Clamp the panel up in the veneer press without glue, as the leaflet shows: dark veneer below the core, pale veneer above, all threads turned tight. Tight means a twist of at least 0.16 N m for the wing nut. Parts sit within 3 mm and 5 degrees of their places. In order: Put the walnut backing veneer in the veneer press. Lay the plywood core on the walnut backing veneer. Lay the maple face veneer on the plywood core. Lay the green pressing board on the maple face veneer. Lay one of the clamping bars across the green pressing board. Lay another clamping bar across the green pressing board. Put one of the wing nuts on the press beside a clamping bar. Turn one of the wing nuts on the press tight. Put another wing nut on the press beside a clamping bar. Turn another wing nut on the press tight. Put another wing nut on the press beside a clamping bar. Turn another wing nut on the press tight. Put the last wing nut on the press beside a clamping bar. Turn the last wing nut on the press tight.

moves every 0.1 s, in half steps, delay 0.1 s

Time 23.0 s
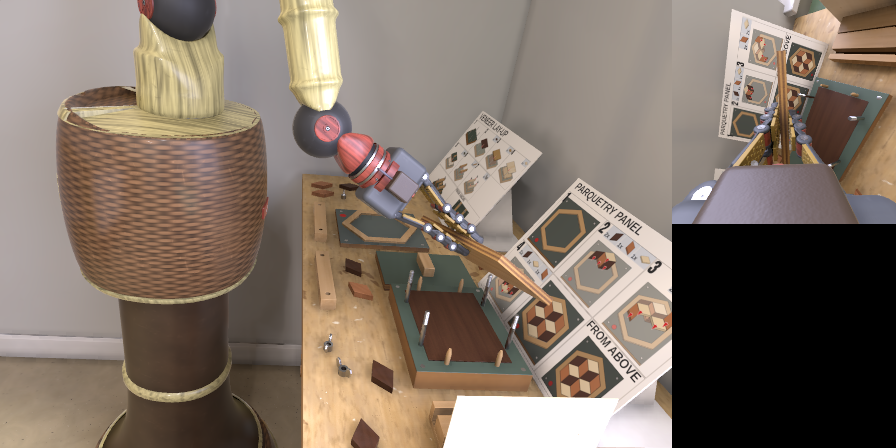C526 R558584418584554499449580470011e471449446

R474538546525536477500
R477554534520526483500
R485562521512516489500e542566487
R493562510506508495500
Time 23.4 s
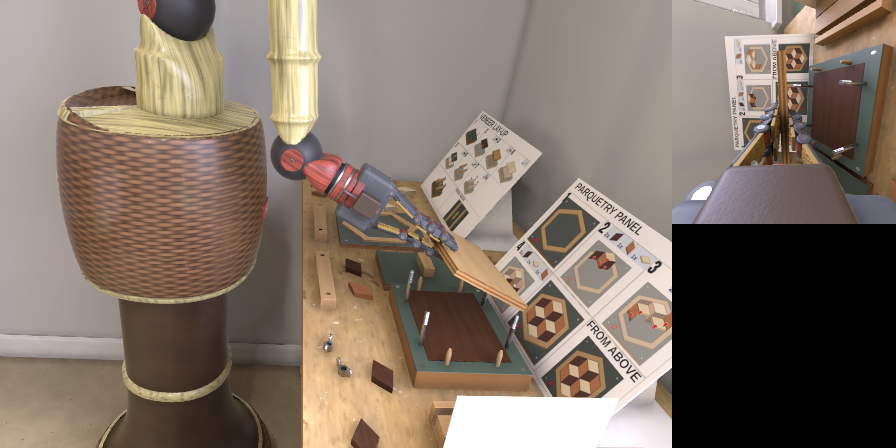C526 R553593426589542486457590495011e473459449

R495556504e545554470
R497540502
R495532504
R495520504
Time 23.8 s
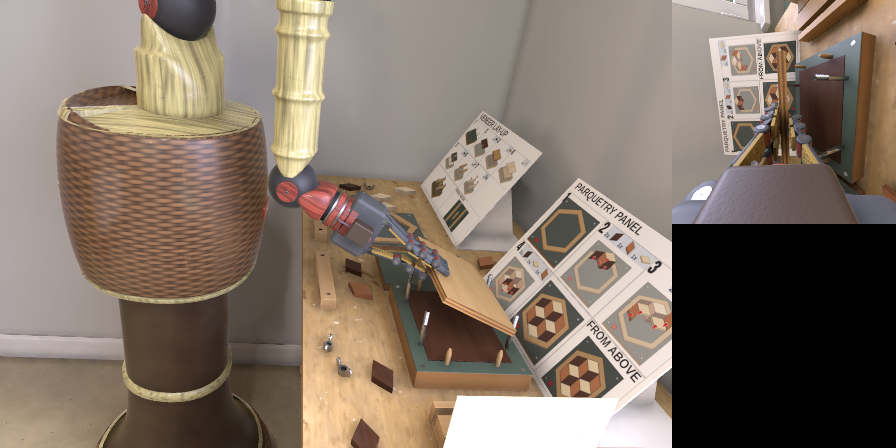C526 R553604426590542485457590497011e482470444

R497506502
R500500503
hold
R498496501
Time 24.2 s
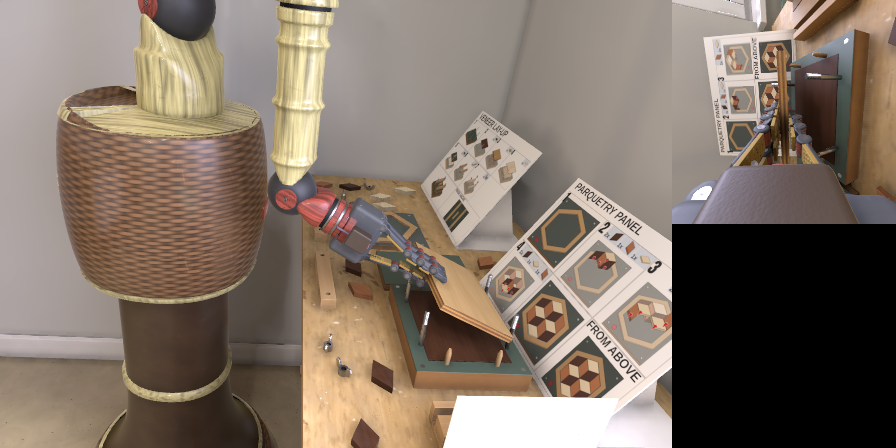C526 R553607427589542485457590497011e483474443

R498494501500500497500
hold
R497496502
R498498501
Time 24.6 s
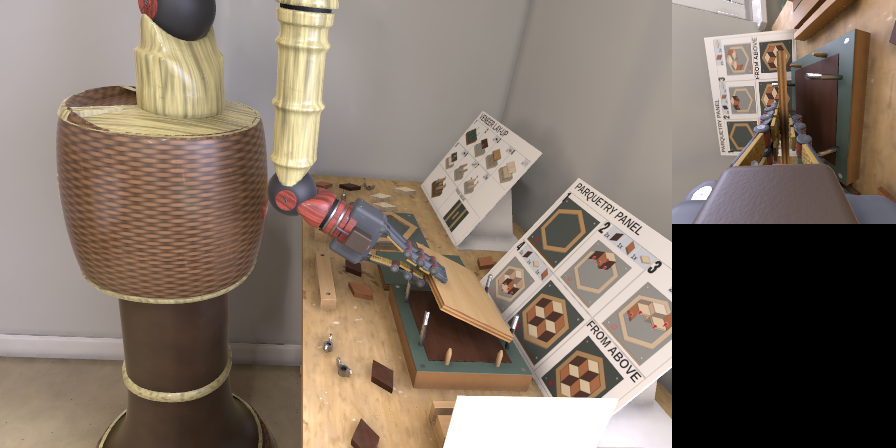C526 R553607427590541485458591498011e483474443

R499514498499502496500
R500530497500502490500e526548481
R499538498501502487500
R498536497499502486500
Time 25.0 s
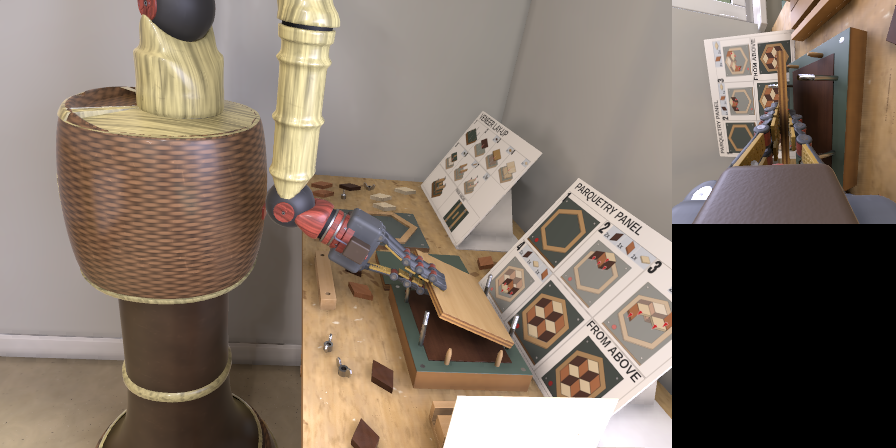C526 R553611426591538484461592498011e485479441

R496530498501502484500
R493526500501500484500
R492524503500500483500
R494522502500500483500
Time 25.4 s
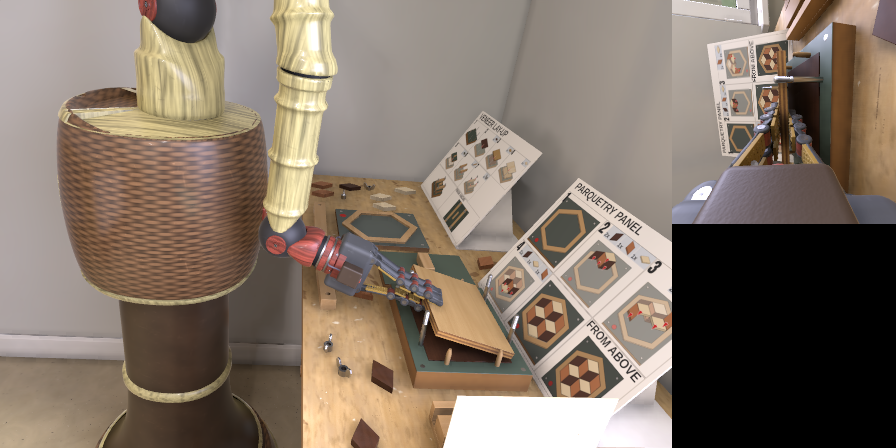C526 R553618425595527484472596499011e487493437

R494516502501500487500e522548476
R497510502501500492515
R498504501
R497500502
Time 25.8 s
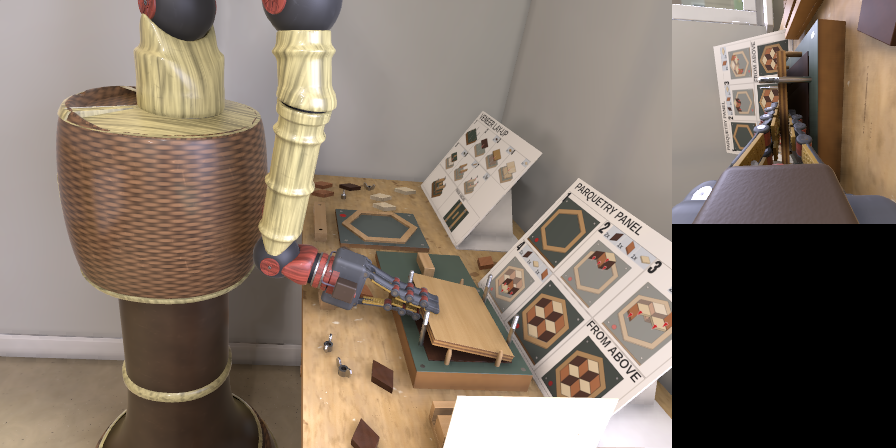C526 R552623425597520484480598499011e489504433

hold
hold
hold
hold
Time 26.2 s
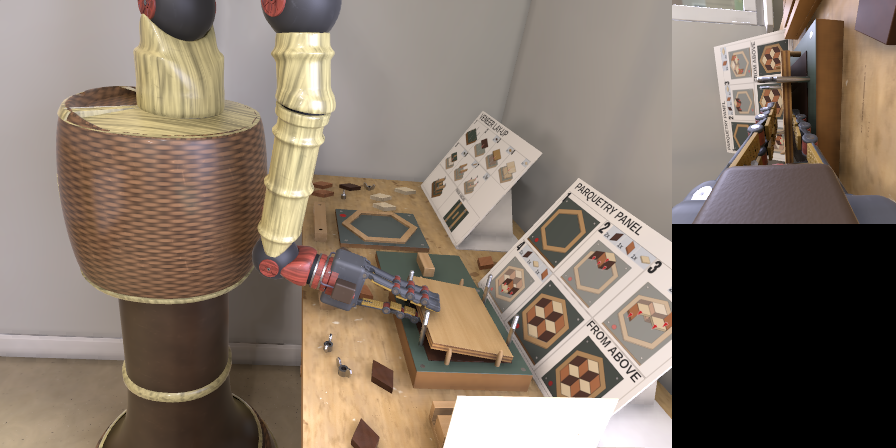C526 R552622425597519484480598499026e489505433

hold
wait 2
R482496506
R466496507
R457496509
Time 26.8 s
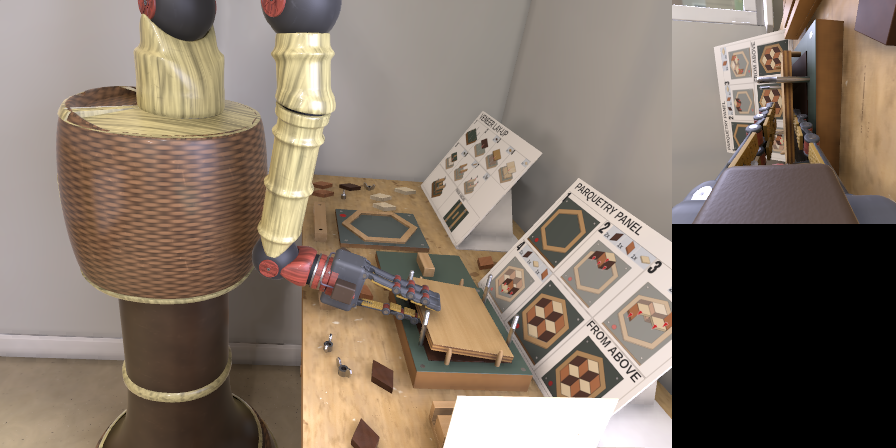C526 R551622425597519484480598499027e488505432

R459494508
R461486508
R464474508
R466446507
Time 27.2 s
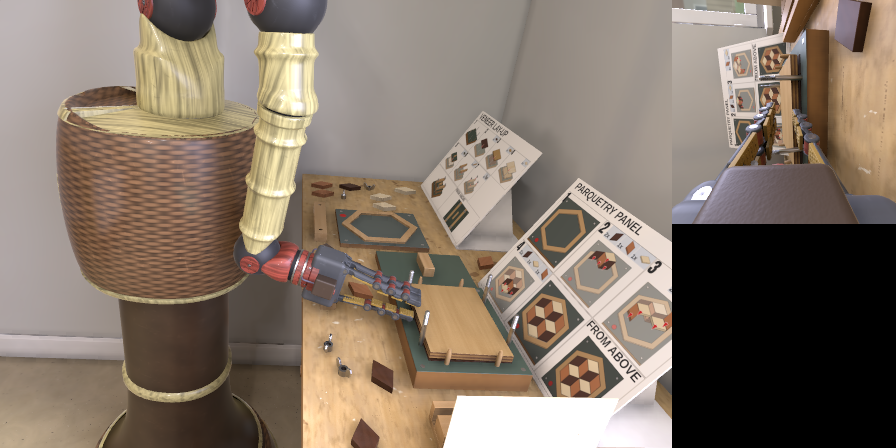C526 R543621427597519484480598499026e483504430

R470420502502500499496
R480402490512496496500
R492396479525492494500
R506398461539490492500
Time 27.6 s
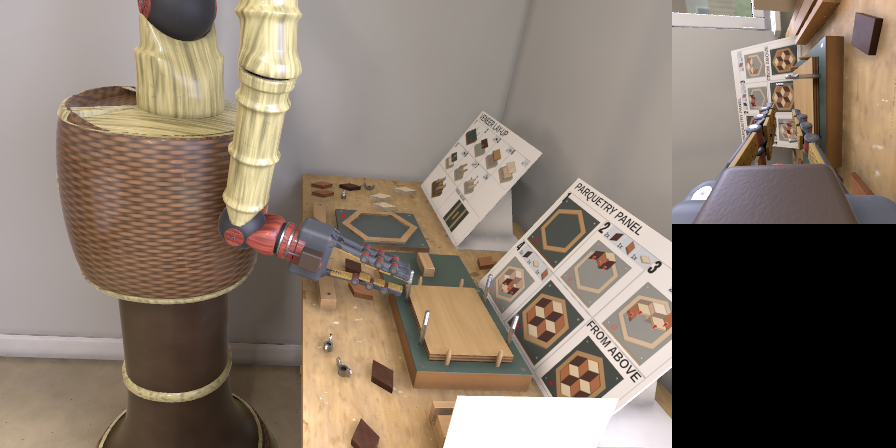C526 R537607427597520485481598503026e477490428

R518404450547488491500
R527412441554486493500
R531422433562482500500
R536450423567480514500
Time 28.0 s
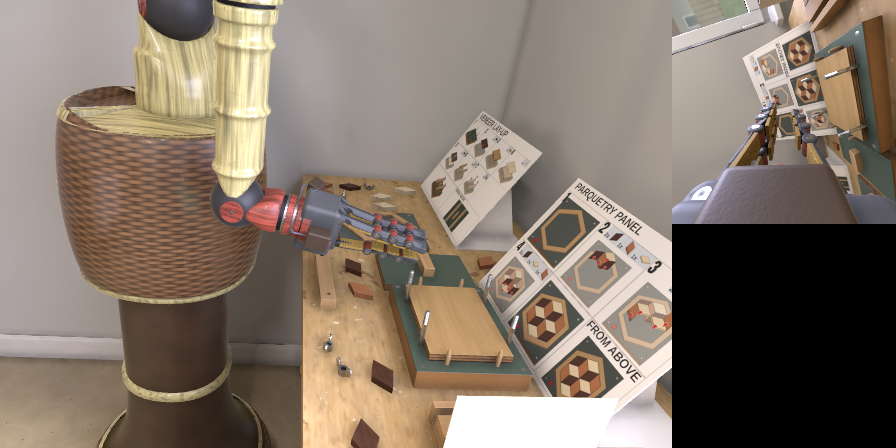C526 R540587417598518499484593533022e469471423

R537476414565480529500
R536492410560486543500
R536496410551492554500
R535498416540502560500
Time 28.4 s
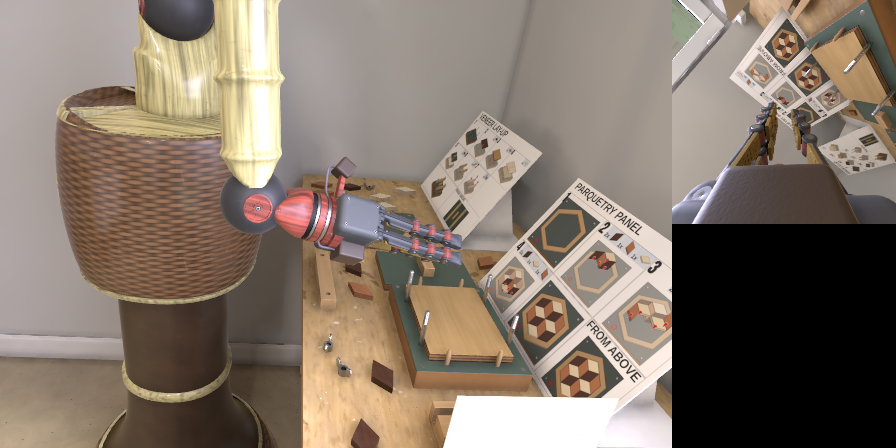C526 R548581399592531522463563568022e468461415

R534496417531512564500
R532498418524524564500
R534500417517536562500
R532508421510544555500
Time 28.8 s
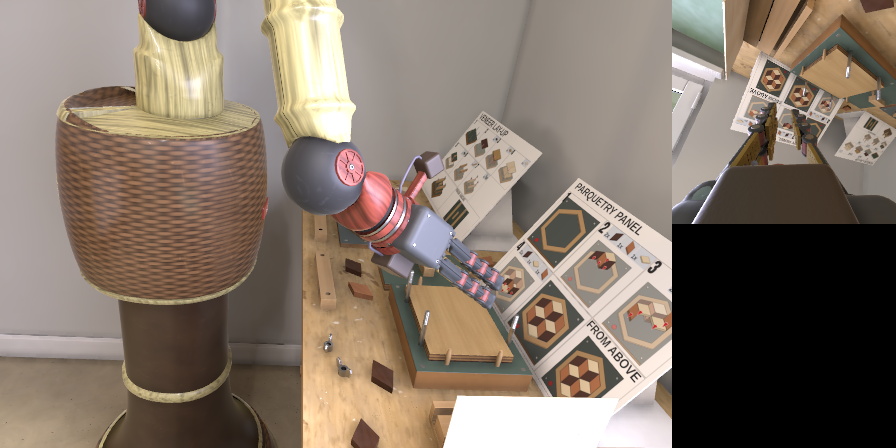C526 R556582381573562529448522583022e474453413

R530514425504546546500
R525518435501544539500
R520520446499542530500
R515516459499534523500
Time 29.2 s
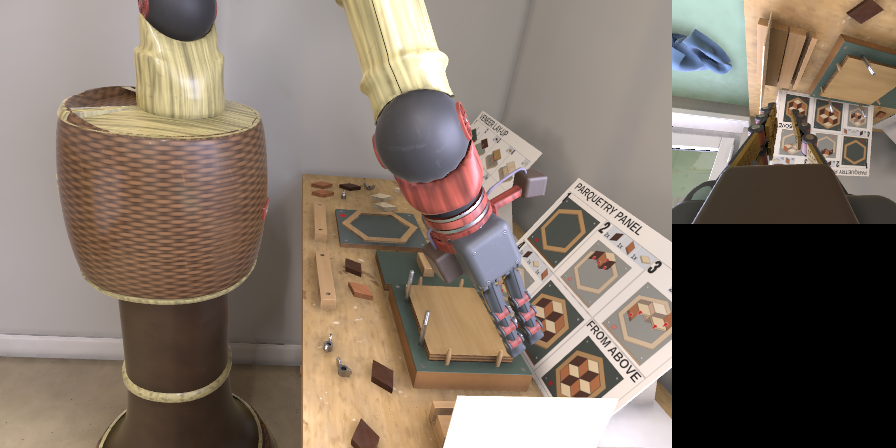C526 R562586365554583514472502596022e483451414

R511512475497524517500
R507508485498516511500
R501504494499510506500
R499500498500506503500
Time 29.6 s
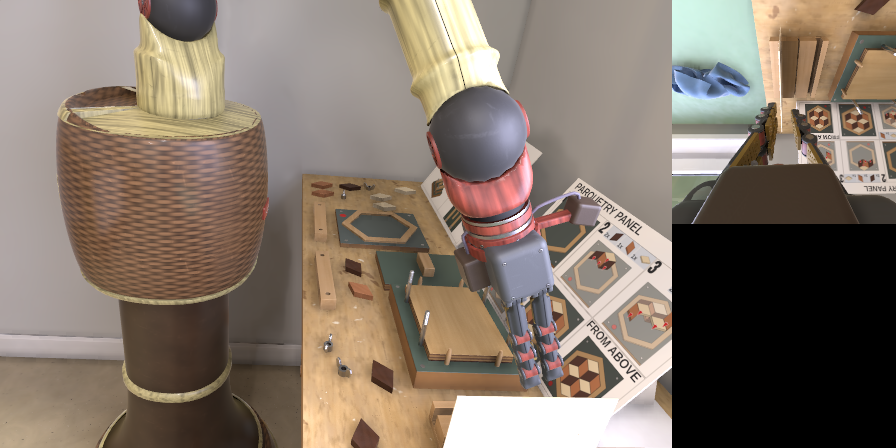C526 R565590357543590504490500600022e488453414

hold
hold
R500500503
R508516501
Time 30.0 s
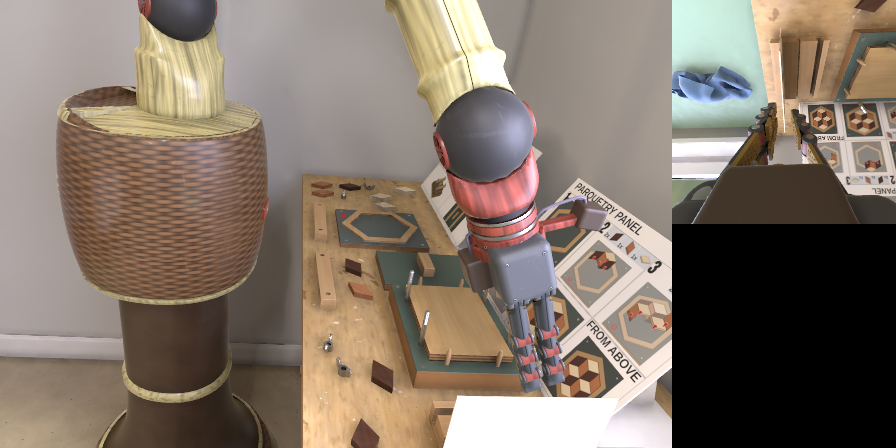C526 R566590357542591503493500600022e489453414

R517534500
R523546501500502500500
R523546501
R518538504
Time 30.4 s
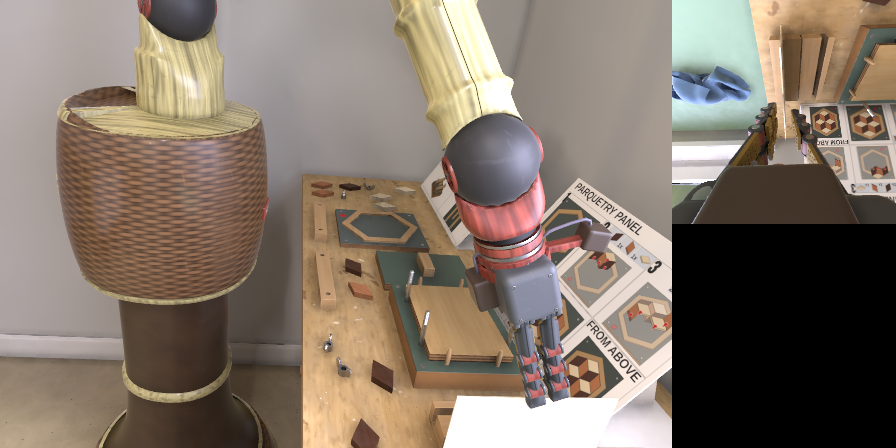C526 R569597356542591503493500600022e492459412

R512528503
R505514504
hold
hold
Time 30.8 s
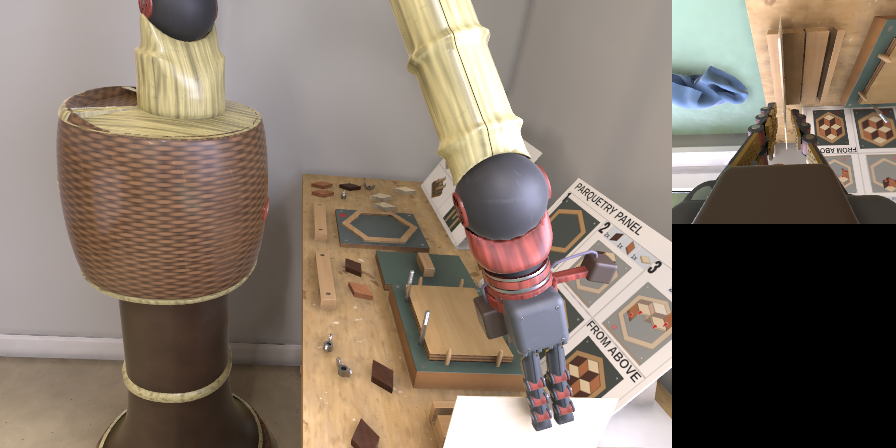C526 R572604356542591503493500600022e495465410

R497496502500500500478
hold
hold
hold
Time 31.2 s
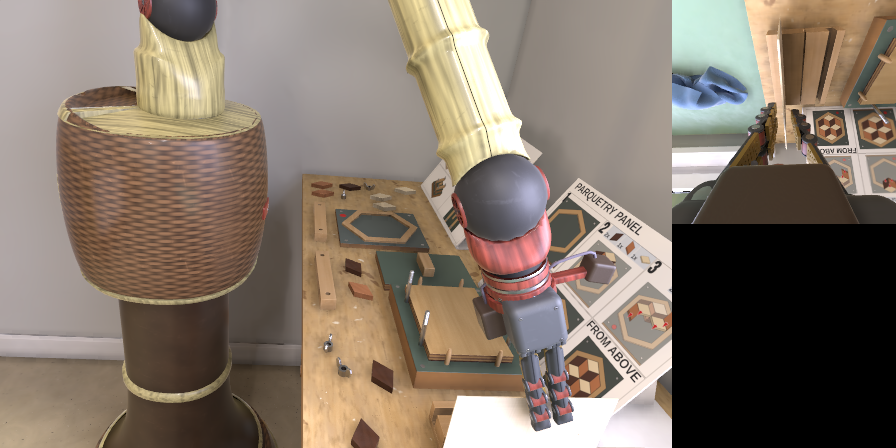C526 R572604357542591503494500600022e495465410

hold
hold
hold
hold
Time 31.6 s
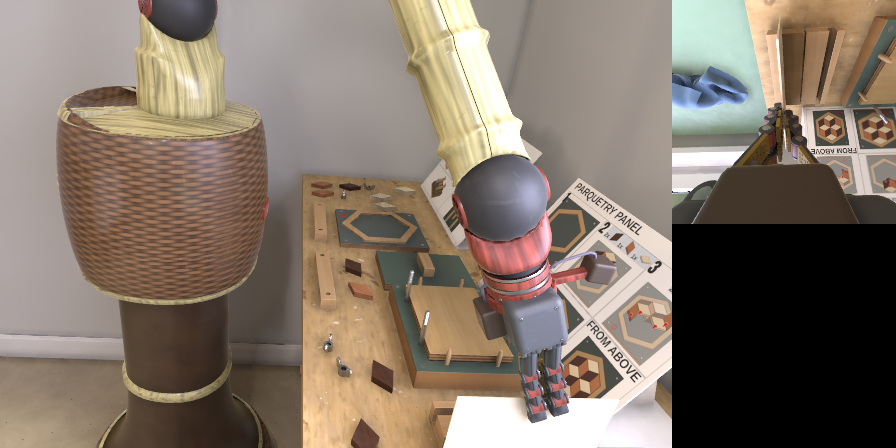C526 R572604356542591503494500600002e495465410

hold
hold
hold
R498494501
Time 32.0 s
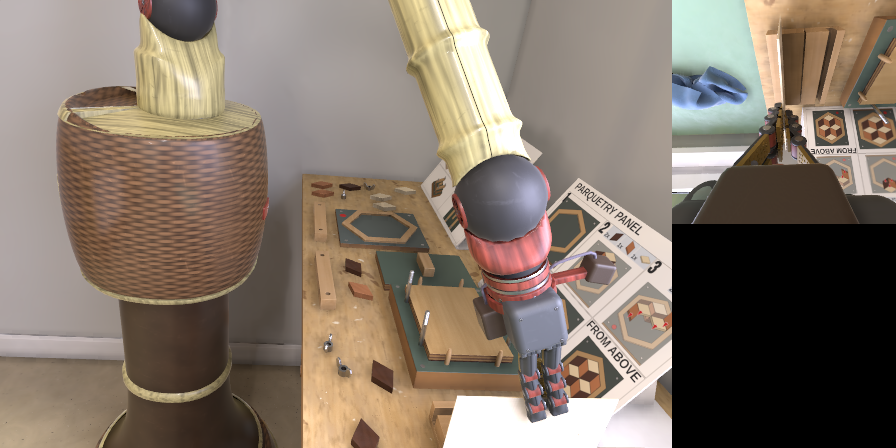C526 R572604357542591503493500600001e495465410

hold
hold
hold
R494472502
R490444503
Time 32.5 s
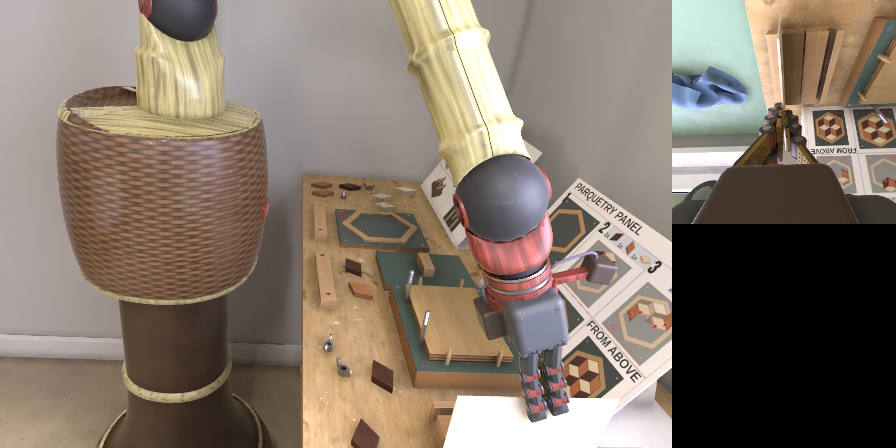C526 R572604357542591503493499600001e495465410

R472420505498498497500
R456416514494492495500
R458436538488480487500
R467464561483466480500
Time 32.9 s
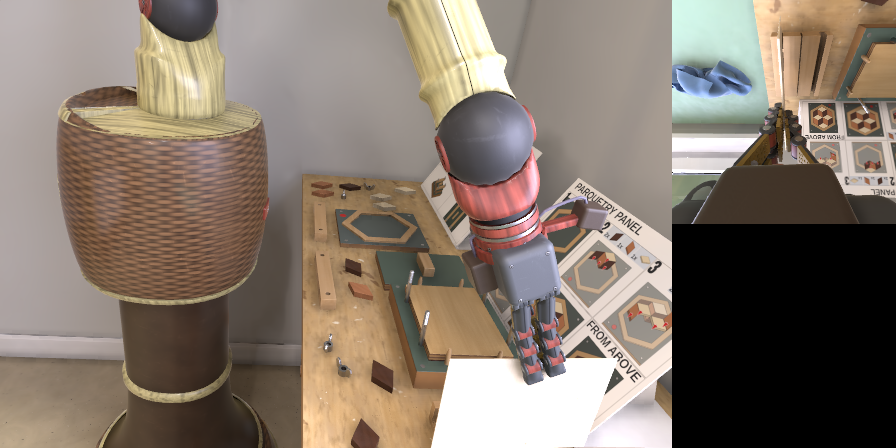C526 R567589358545589501490504599001e489453414

R477486574478460476500
R485492575476458473500
R488496575476458473500
R487496574477458472500
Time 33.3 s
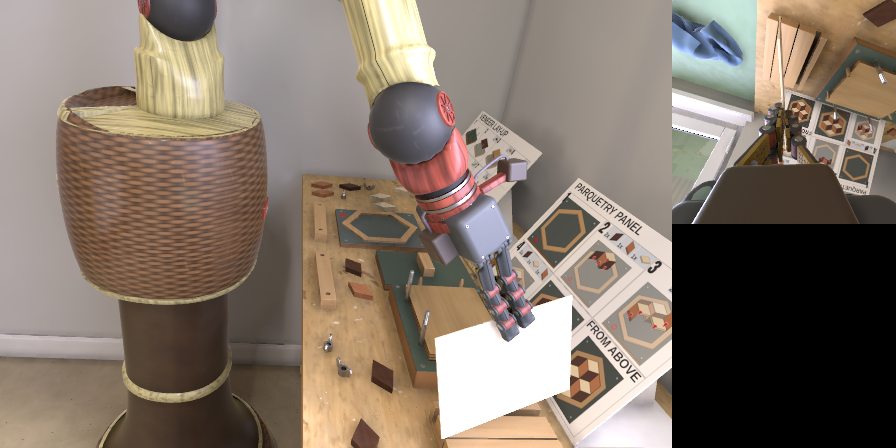C526 R563586373560580502465524590001e481448422

R487494574477458472500
R487494574477458472500
R485494575476458473500
R485494575476458473500
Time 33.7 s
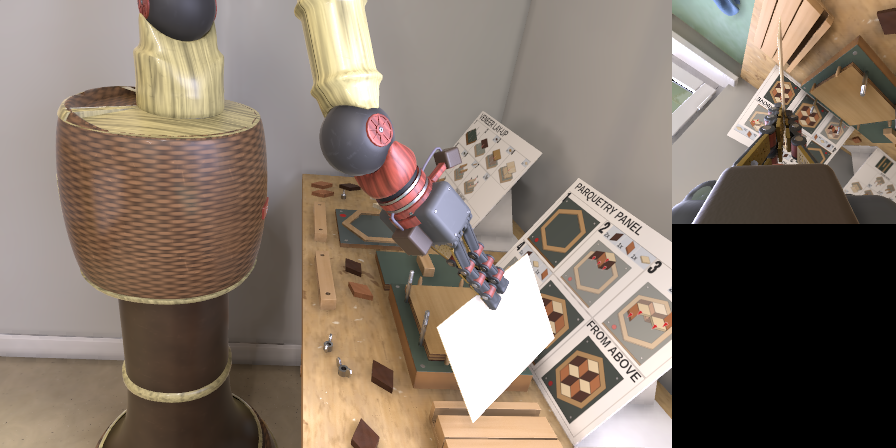C526 R560585388574567509448547571001e475451428

R486494577477458472500
R488494575479458474500
R488494575476458473500
R487494574476458473500
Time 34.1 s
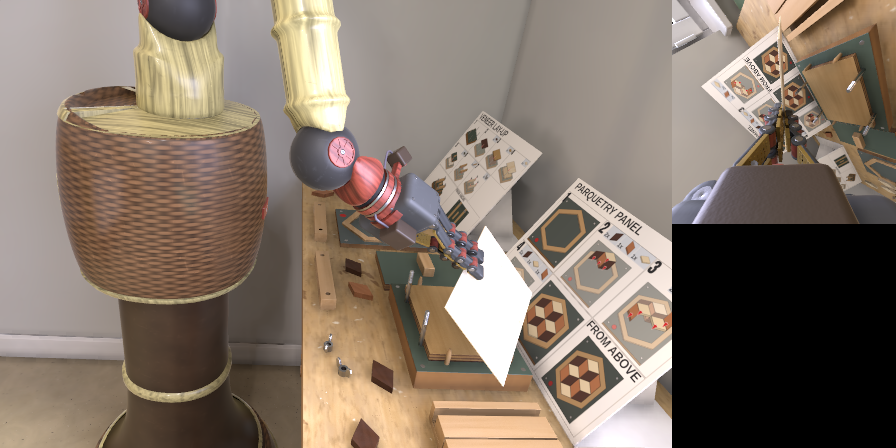C526 R558584403581555522442569544001e471455430

R485496575477458472500
R484502573479460474500
R484518570480462475500
R487534564481464477500
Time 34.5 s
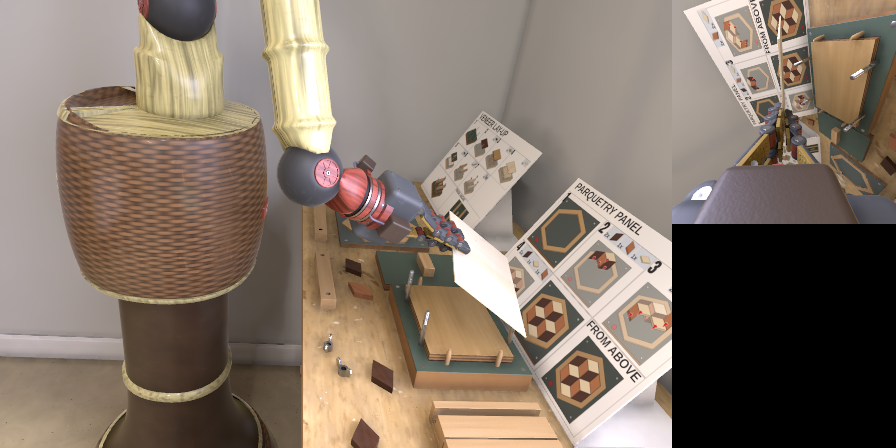C526 R555585418582544537449585514001e471460431

R489550547486474483500
R494558529490484490500
R494560516
R496552508498498497500
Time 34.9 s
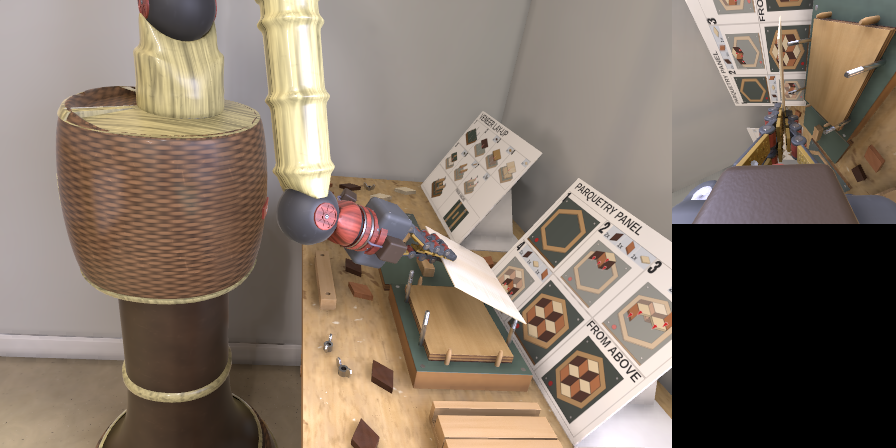C526 R554596427579539547457590498001e474471427

R498540504
R497528502
R497518502
R497508502
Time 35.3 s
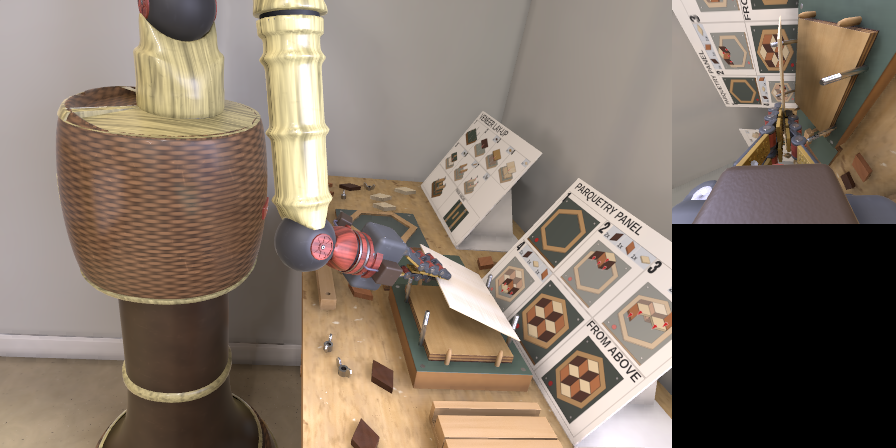C526 R553605427580538547458591497001e476480424

hold
R498498501
hold
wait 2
R495512506501500494500
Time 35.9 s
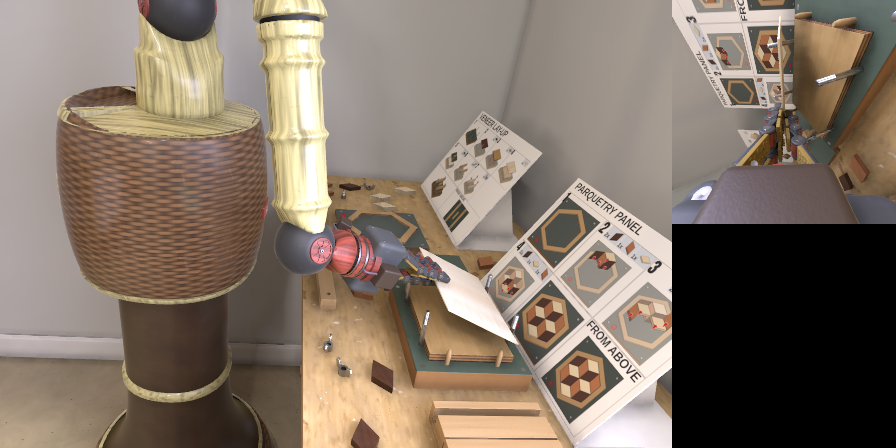C526 R553606427580538547458591497001e477481424

R491528509502500489500
R491536509502500486500
R494532505501500484500
R494528505501500484500
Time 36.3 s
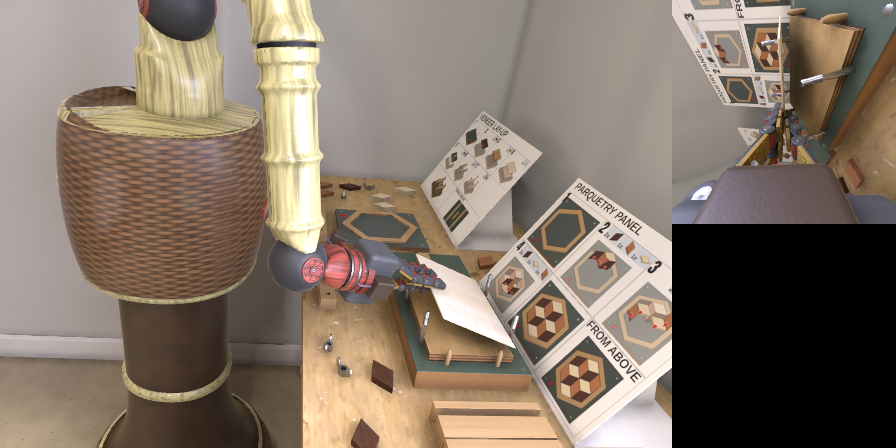C526 R553611428582533548464593498001e477489421

R492526503501502484500
R494524502501502484500
R494522502501500484500
R497516502501500487500
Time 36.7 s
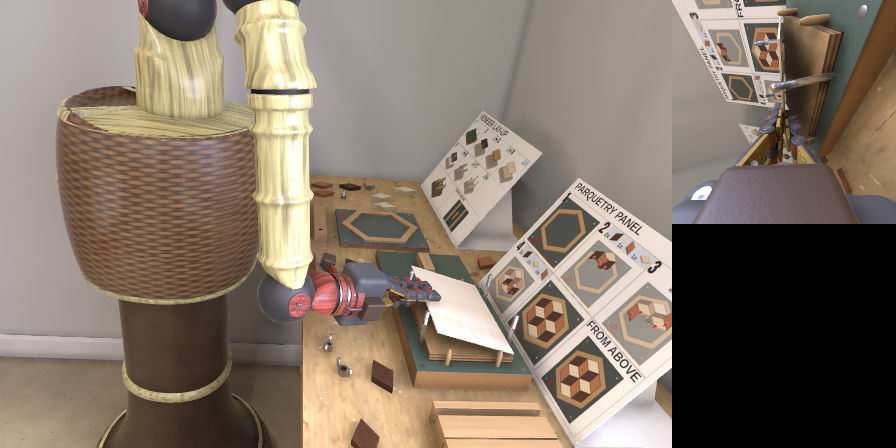C526 R552618428585522548475597500001e477501418

R497510502499500491510
R497504502499502496500
hold
R497496502500500500500
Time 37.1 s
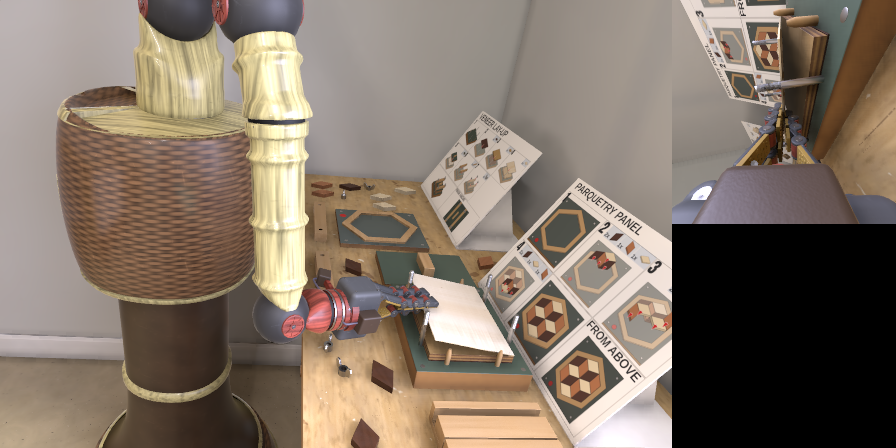C526 R551621428586516548482598500002e477508417

R498496501
hold
hold
hold
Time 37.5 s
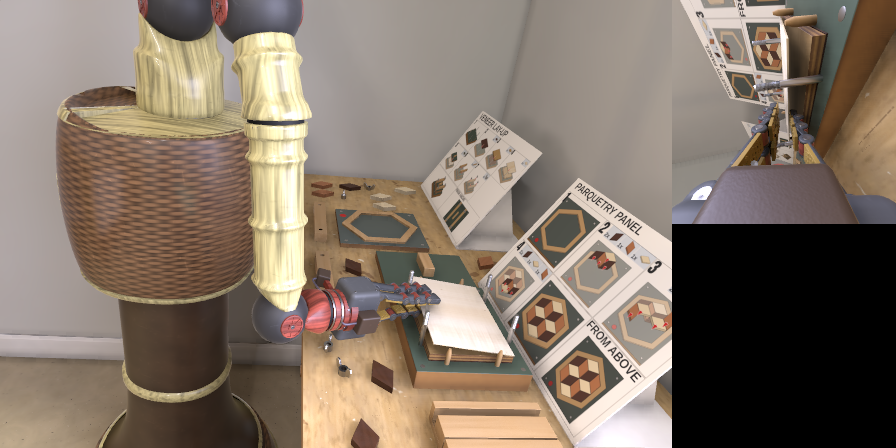C526 R551621428586516548481598500016e477508417

R484496494
R468496486
R460496482
R462494481
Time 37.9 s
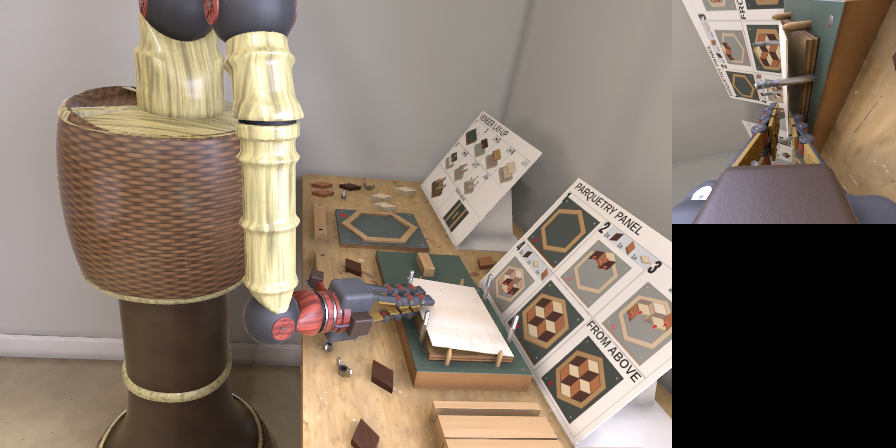C526 R547621426586516548481598500016e475508416

R466482483
R468464486
R470434489500500503500
R476410498501498509538
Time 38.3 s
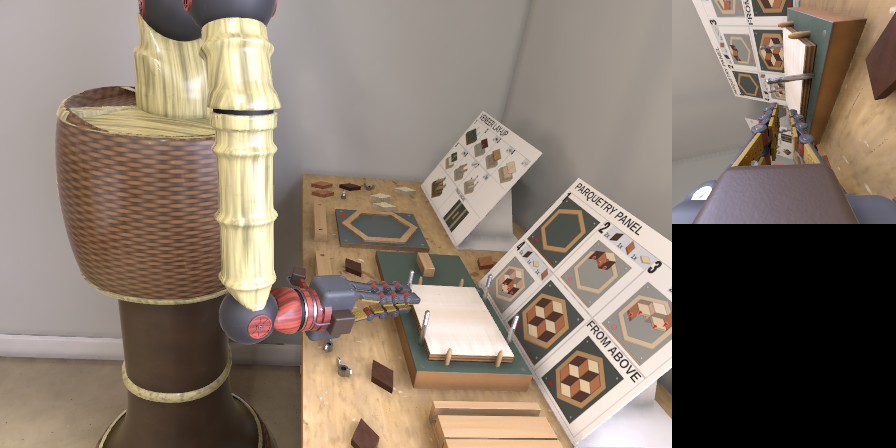C526 R540616422586517548481598500016e469505413

R495410523505492524500
R517426554509488540500
R533448573512486551500
R537468579513486552500
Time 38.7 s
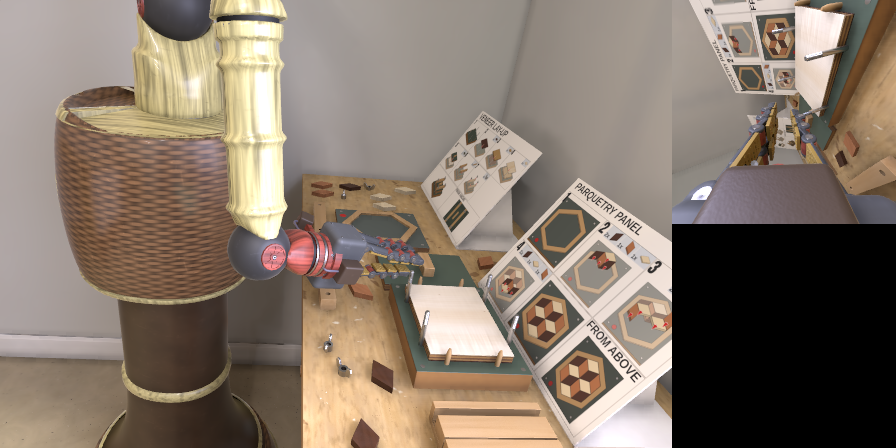C526 R540600429579532552461592503025e468481420

R539484578513486552500
R538490576511486553500
R536492578512486555500
R537496579512486555500
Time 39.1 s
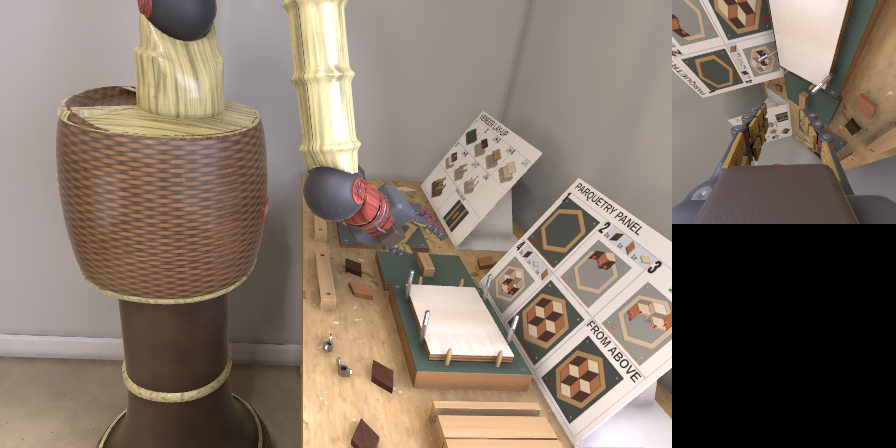C526 R549597445556554563428569504054e479465431

R538502581511486553500
R538506581511486553500
R537516579513486552500
R535528576512488551500
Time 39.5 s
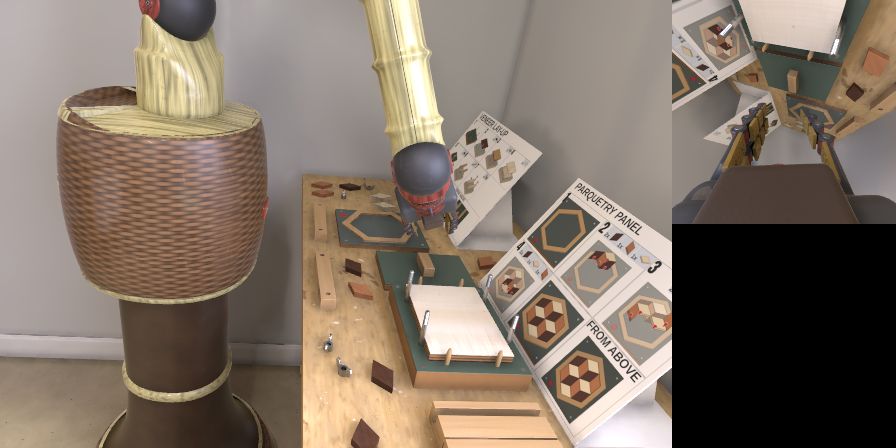C526 R557599462524564572406535500054e495462439

R529544568510490545500
R521552556508492536500
R513556542508496524500
R507550530505498514500
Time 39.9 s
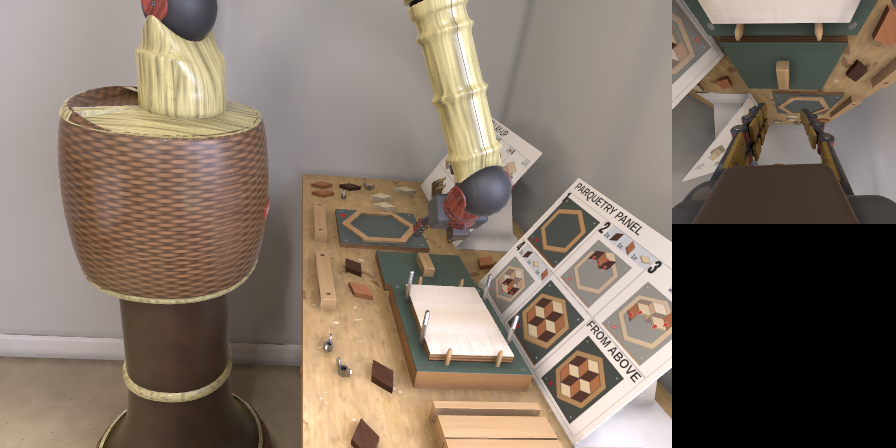C526 R563609475498563578400504494054e512474445

R501540519
R499528513500500500500
R497518507
R498510504
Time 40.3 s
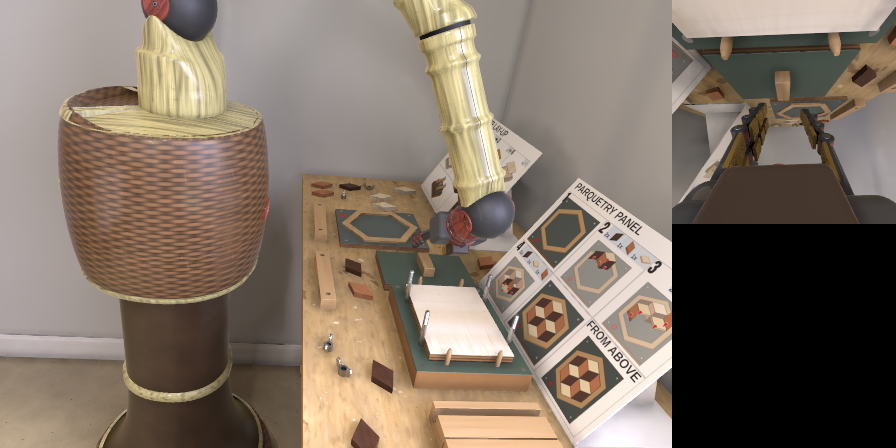C526 R564617478494561579400500493054e518484446

hold
hold
hold
R497510507500502500488
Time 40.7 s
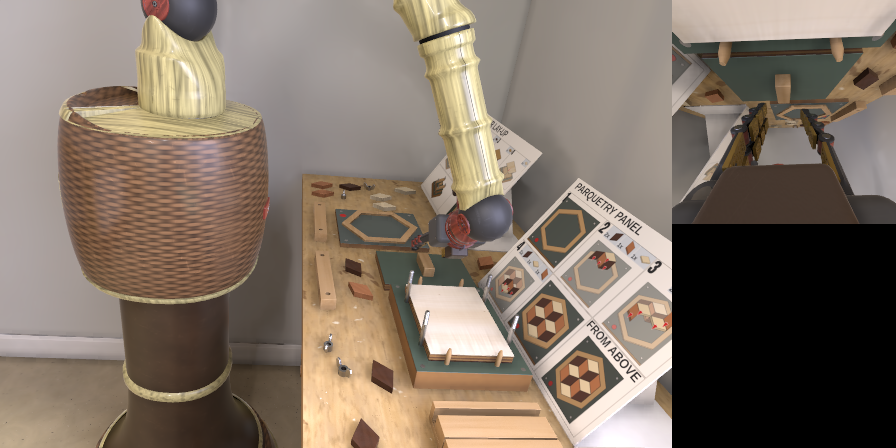C526 R564619479495561579400500493054e518485446

R498524511501502502500
R498532511
R500530507
R497528507
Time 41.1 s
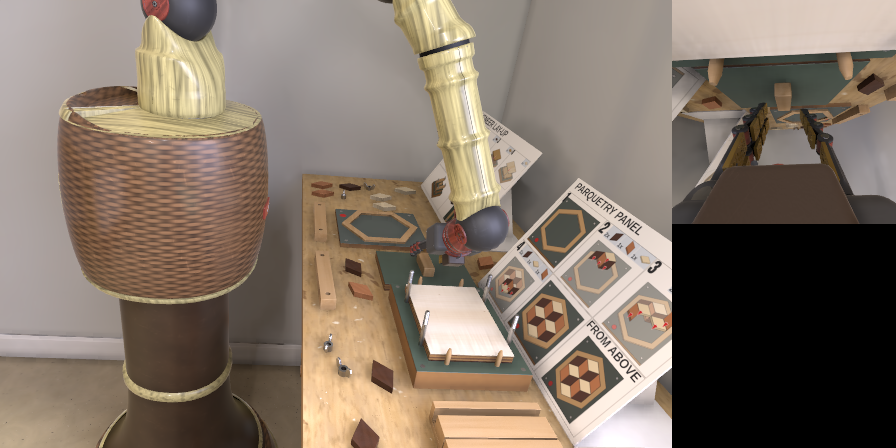C526 R564624480495561579400499494049e520489446

R496520505
R495510504
R498500501
hold
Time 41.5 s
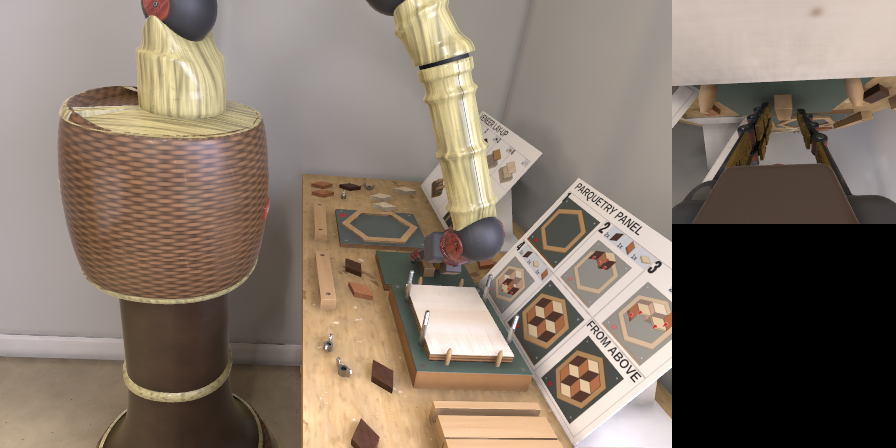C526 R564628481495561579400500494042e521493446

R498498501500500500460
R498498501500500500460
R498498501500500500460
hold
hold
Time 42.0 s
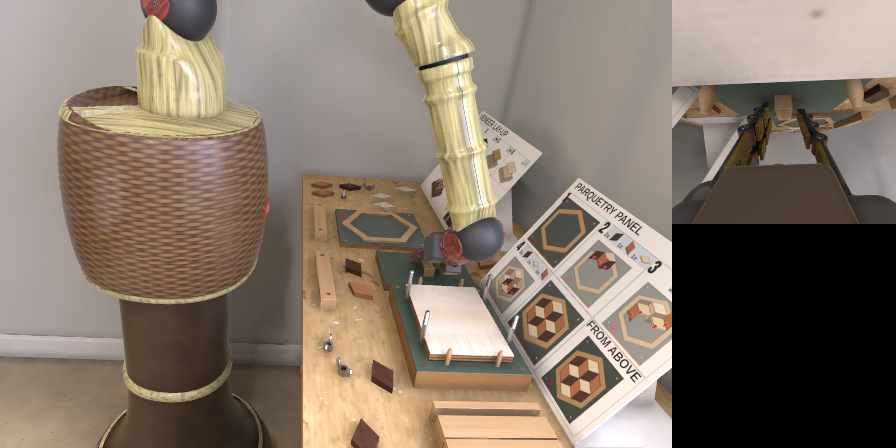C526 R564628481495560580400500494041e521494446

R497498502498500501460
hold
R497498502500500500500
hold
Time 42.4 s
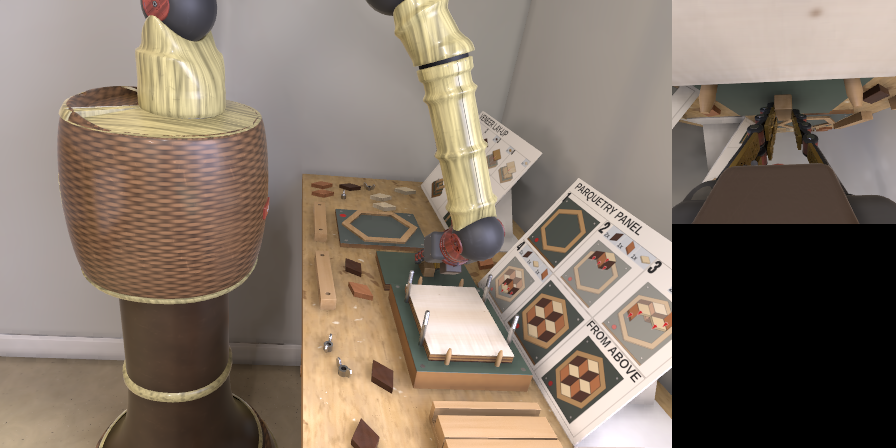C526 R564628481495561579400500494024e521493446

hold
hold
hold
R497472502
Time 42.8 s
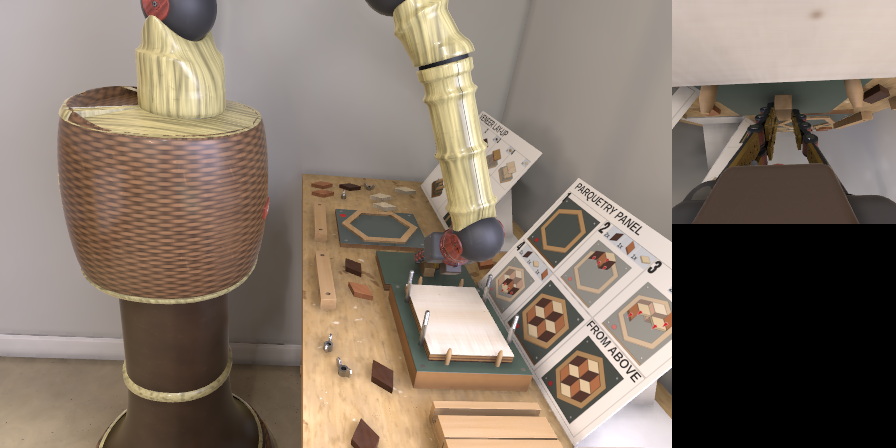C526 R564628481495561579400500494023e521494446

R497444502
R501410502
R497390500500500500500
R499382491498508501500
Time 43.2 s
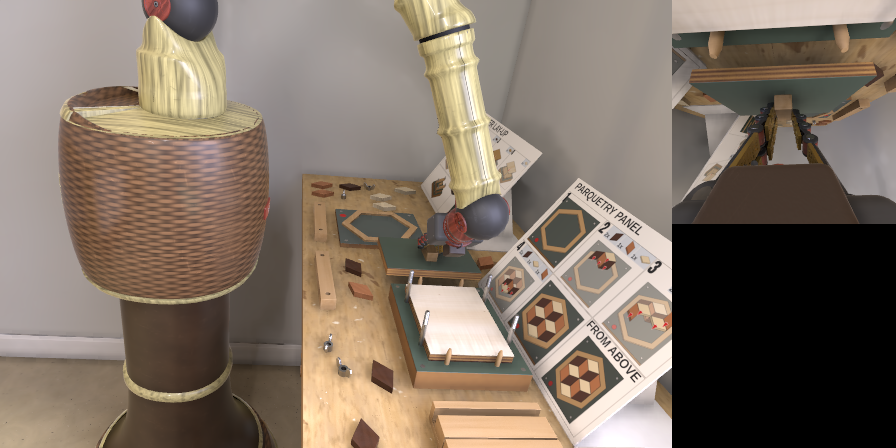C526 R564616481496561579400500495023e519485447

R496388478496520501500
R498406452491544501500
R496430429490566503500
R493458414487578507500
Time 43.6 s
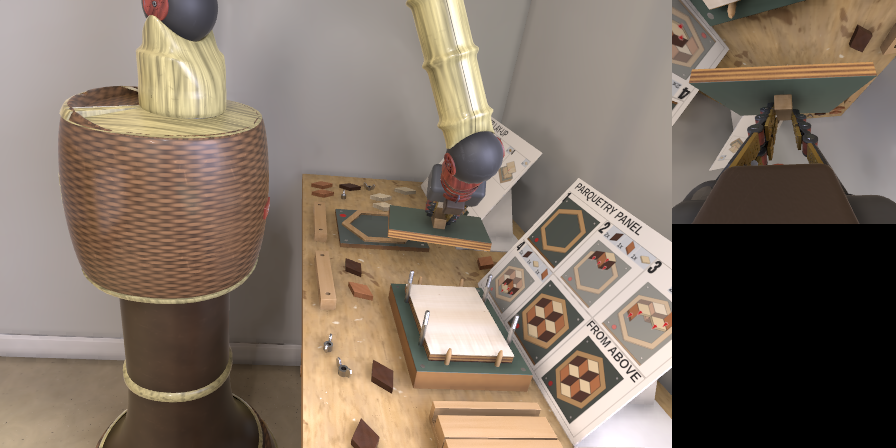C526 R564595474514566574402500519023e507462448

R492480410487580512500
R493494409486580515500
R495498407487578517500
R493496409489576515500
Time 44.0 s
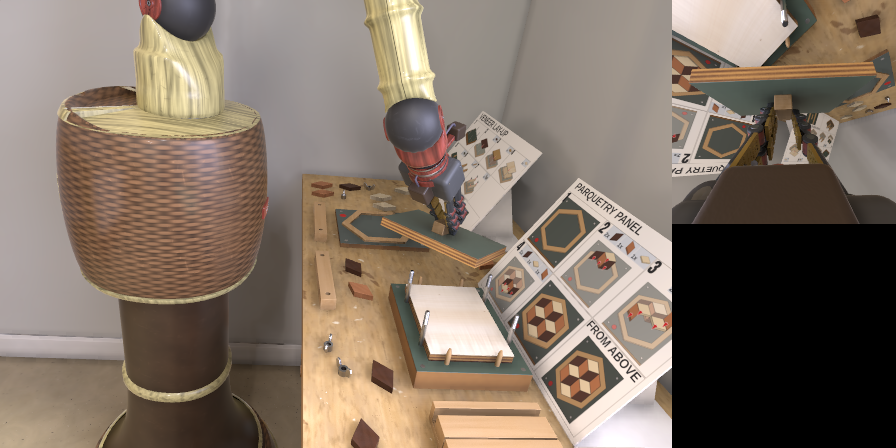C526 R562592454545574549429497570023e491449447

R491496408489574515500
R490496414489568513500
R494500426491558511500
R502512444493544510500
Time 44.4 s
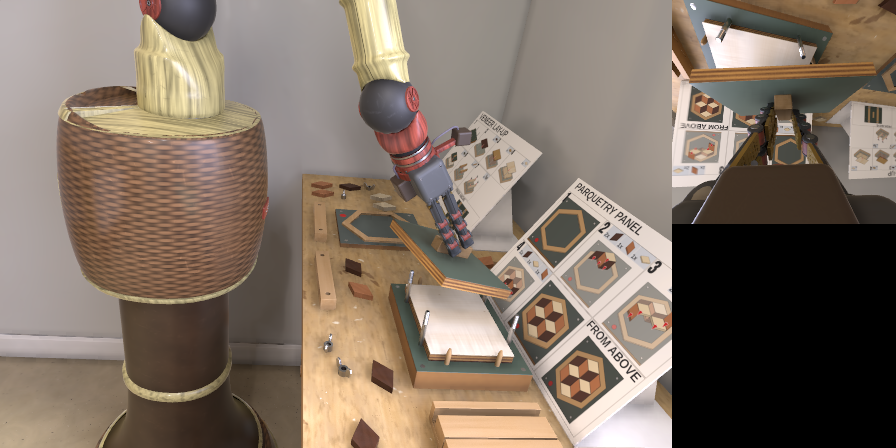C526 R561592435555582517474498597023e483443450

R510524463495530506500
R514526482497518502500
R513520493498508501500
R507510500
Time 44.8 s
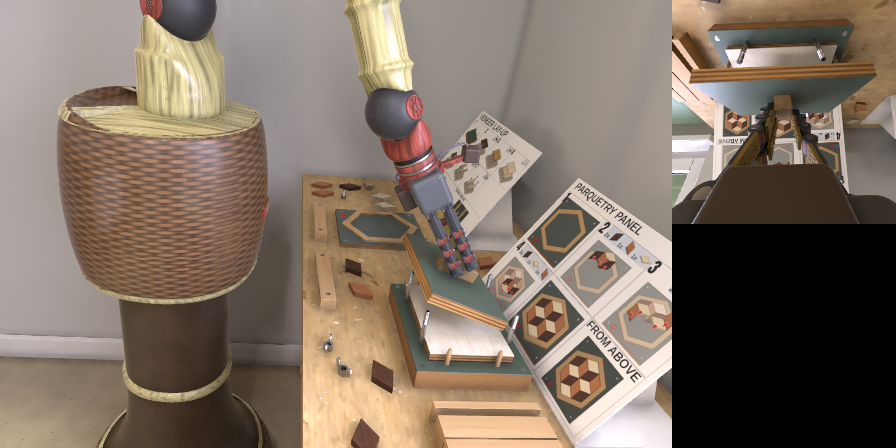C526 R563598428553585504494500600023e484446452

R506502501
hold
R500496503
R498496504
hold
